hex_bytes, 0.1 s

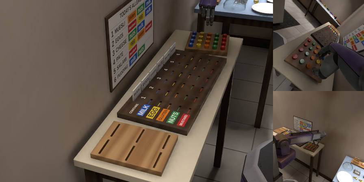R 334 645 1625, 0 100 0, -26 0 -97, 38, tips 15 21 122, 24 74 123, 7 74 122, -8 31 78, -18 32 70. Base. Camera 742, -1 54 84, 100 2 0

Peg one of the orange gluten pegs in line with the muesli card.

7F8806822800800800971800800800800800800800800800800800800800800800800800800
